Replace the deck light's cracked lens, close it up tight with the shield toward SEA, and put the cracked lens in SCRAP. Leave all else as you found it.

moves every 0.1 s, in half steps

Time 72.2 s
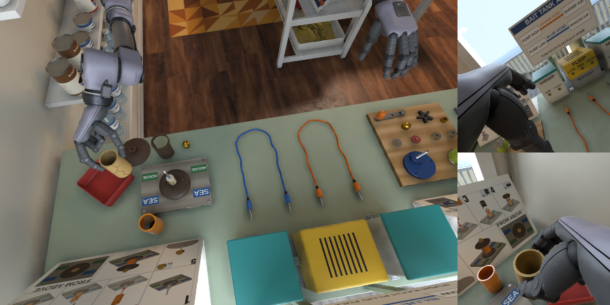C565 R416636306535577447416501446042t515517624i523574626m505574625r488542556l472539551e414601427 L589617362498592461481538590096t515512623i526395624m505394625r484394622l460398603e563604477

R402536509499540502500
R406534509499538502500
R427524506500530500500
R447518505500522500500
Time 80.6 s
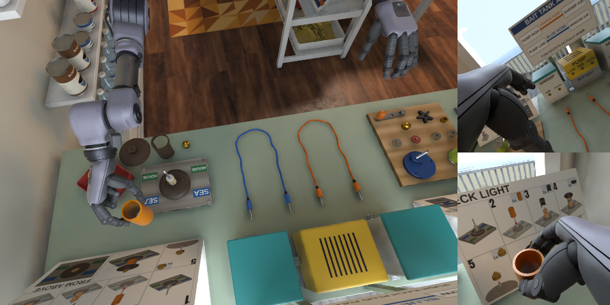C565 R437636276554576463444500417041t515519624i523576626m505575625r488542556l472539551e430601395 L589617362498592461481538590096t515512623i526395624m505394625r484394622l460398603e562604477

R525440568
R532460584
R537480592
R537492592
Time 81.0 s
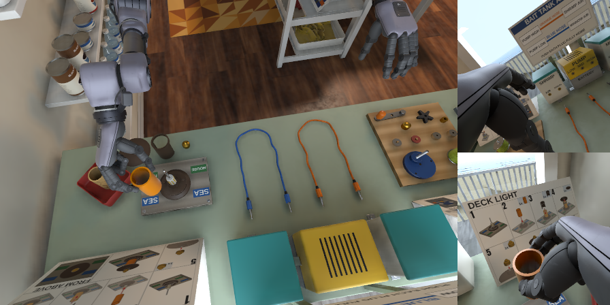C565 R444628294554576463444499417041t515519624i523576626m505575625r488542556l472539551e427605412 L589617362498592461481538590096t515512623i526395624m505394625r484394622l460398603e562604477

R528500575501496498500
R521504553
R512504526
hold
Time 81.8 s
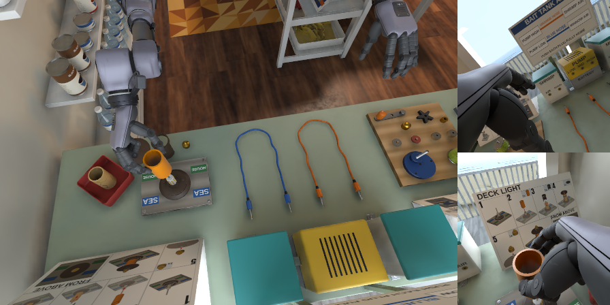C565 R448631304555575464445500416041t515519624i523576626m505575625r488542556l472539551e429607423 L589617362498592461481538590096t515512623i526395624m505394625r484394622l460398603e562604477

R501578503
R499594502
R501594503
R500580500
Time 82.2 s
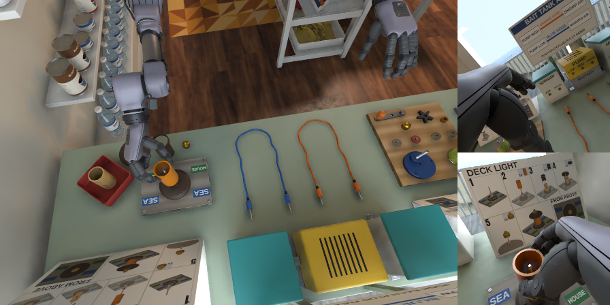C565 R448651304555575464445500416041t515519624i523576626m505575625r488542556l472539551e433608424 L589617362498592461481538590096t515512623i526395624m505394625r484394622l460398603e562604477

R500558500
R500532500
R500522500
R500518500
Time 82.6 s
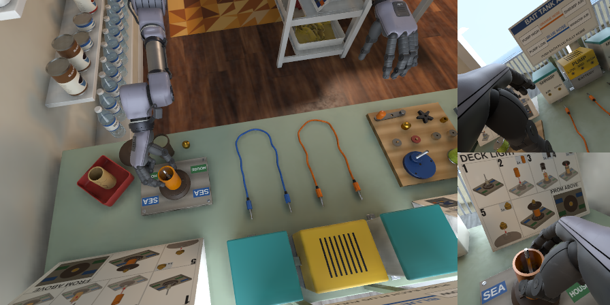C565 R448658304555575464445500416041t515519624i523576626m505575625r488542556l472539551e436608423 L589617362498592461481538590096t515512623i526395624m505394625r484394622l460398603e562604477

R500510500
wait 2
Rt501508499i500496499m500496499
Rt501500500i500499500m500499500
Rt500499500i500501500m500501500
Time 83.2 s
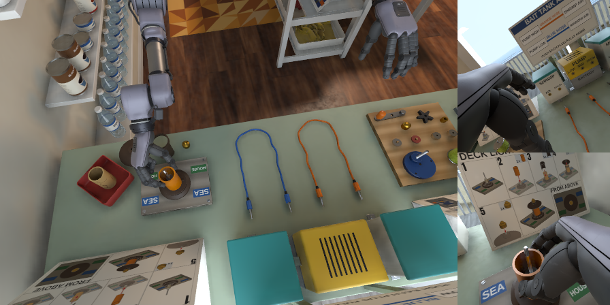C565 R448659304555575464445500416043t515518624i523576626m505575625r488542556l472539551e436608422 L589617362498592461481538590096t515512623i526395624m505394625r484394622l460398603e562604477

Ri500501500
Rt499500500i500501500m500501500
Rt500499500i500501500m500502500
Rt500495500i500505500m500505500
Ri500504500r500498505l500499504
Rt500497500r500497506l501498505
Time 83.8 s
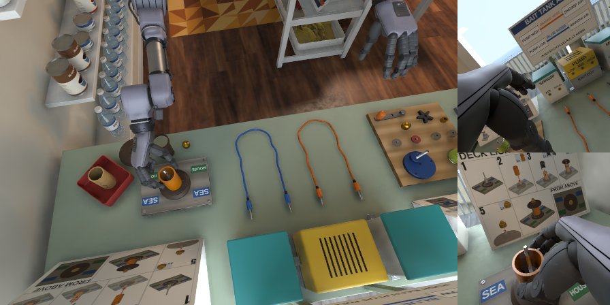C565 R448659304555575464445500416053t515513625i524581626m505580626r488542557l473539552e436608422 L589617362498592461481538590096t515512623i526395624m505394625r484394622l460398603e562604477

Rr500498506l500499506
R496490502t500498500i500502500m500502500r500500505l500499504
R487472509t500494500i501506500m500506500r500500504l500500503
R475454517t500491500i501509500m500509500
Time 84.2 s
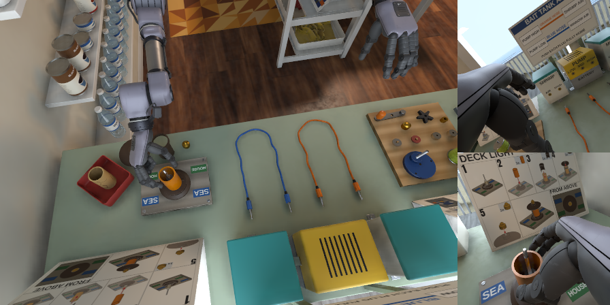C565 R447656305555575464445500417058t515510625i524584626m505583626r489540564l473537558e434608424 L589617362498592461481538590096t515512623i526395624m505394625r484394622l460398603e562604477

R466436524t500491500i501509500m500509500l500500501
R465440537500502500500r500500501
R467460552501506503500
R469486571502510504500
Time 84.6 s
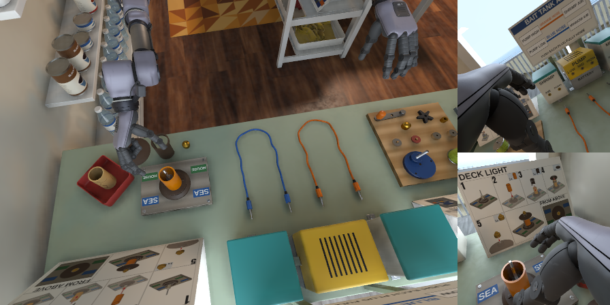C565 R440645313553576463443500418076t515502625i525592626m505592626r489540566l473537559e423605433 L588617362498592461481538590096t515512623i526395624m505394625r484394622l460398603e563604477

R473504584503514502500
R473514592502516504500
R473518592504514505500
R479516579502512504500
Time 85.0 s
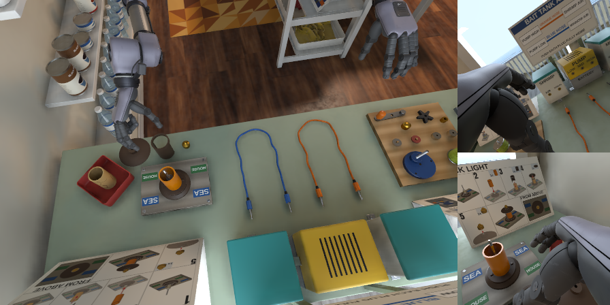C565 R433647332546579460434500425076t515501625i525592626m505592626r489540566l473537559e418599451 L589617362498592461481538590096t515512623i526395624m505394625r484394622l460398603e563604477

R482512558502510501500
R491508537502506501500
hold
hold
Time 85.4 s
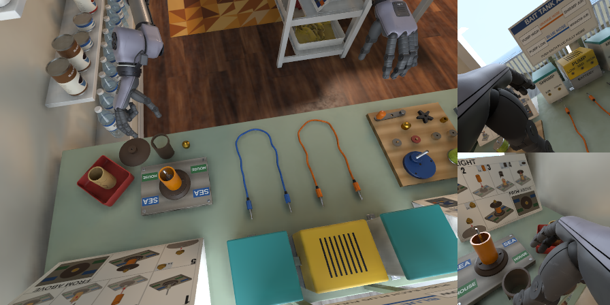C565 R431648341543580458431500428076t515501625i525592626m505592626r489540566l473537559e417595458 L589617362498592461481538590096t515512623i526395624m505394625r484394622l460398603e562604477

hold
hold
R505516496
R509532489500498500500
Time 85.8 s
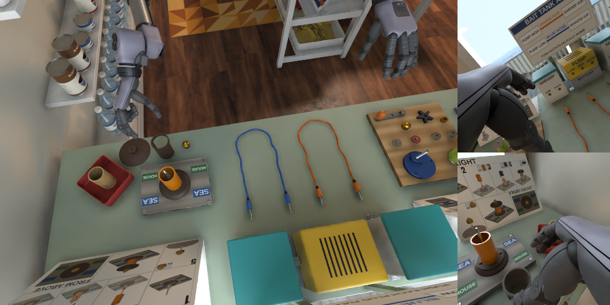C565 R431650340543580458431500428076t515501625i525592626m505592626r489540566l473537559e418596458 L588617362498592461481538590096t515512623i526395624m505394625r484394622l460398603e562604477

R517546485
R519554481500496500500t500501500m500499500
R518550483t500504500i500496500m500495500
R513538487
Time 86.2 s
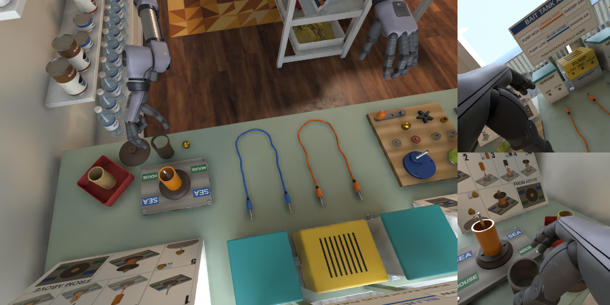C565 R435660336544580459433500426074t515502625i525592626m505591626r489540566l473537559e426601453 L589617362498592461481538590096t515512623i526395624m505394625r484394622l460398603e562604477

R511530490t500504500m500496500
R510526492t500501500i500501500m500499500
R505514496t500505500i500498500m500497499r500500499l500500499
Rt500501500i500499500m500499500r500501500l500500501
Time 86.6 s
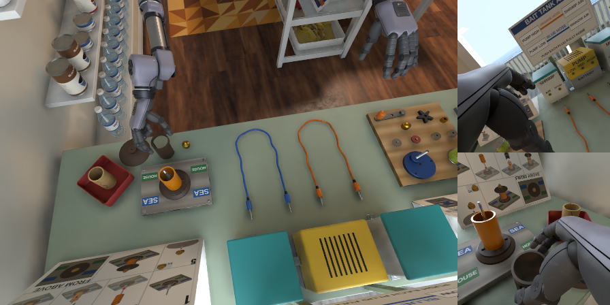C565 R437665335544580459433500426067t515506625i524589626m505587625r489540566l473537559e430603450 L589617362498592461481538590096t515512623i526395624m505394625r484394622l460398603e562604477

Ri500501500
Rt500505500i500498500m500496500r500500499l500500499
Rt500501500i500499500m500498500r500499500l500500499
Rt500503500i500496500m500496500l500501500
Rt500504500i500496500m500495500r500500501l500500501
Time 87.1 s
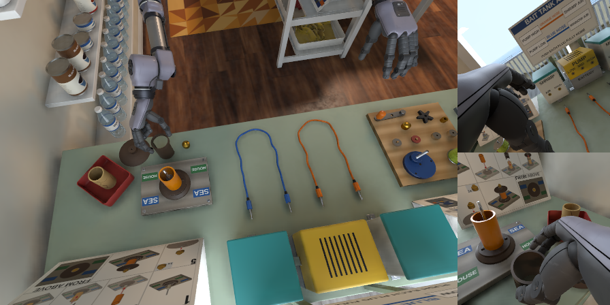C565 R437665335544580459432500426060t515510625i524587626m505583625r489540566l473538559e430603450 L589617362498592461481538590096t515512623i526395624m505394625r484394622l460398603e562604477

Rm500495500
Rt500504500i500496500m500495500
Rt500499500i500496500m500500499
Ri500496500
Ri500495500
